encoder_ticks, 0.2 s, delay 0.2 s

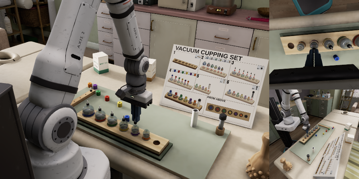R joints 22 26 132 0 22 -1, 412 -144 119, 0 0 -100, 36 93 0, 3. Torso joints 518. Base. Camera -394 -309 698, 86 18 -48, 21 -98 1
2302,2341,3555,2047,2295,2037,3,518,0,0,2048

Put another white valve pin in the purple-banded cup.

2302,2357,3556,2047,2278,2037,0,518,0,0,2048
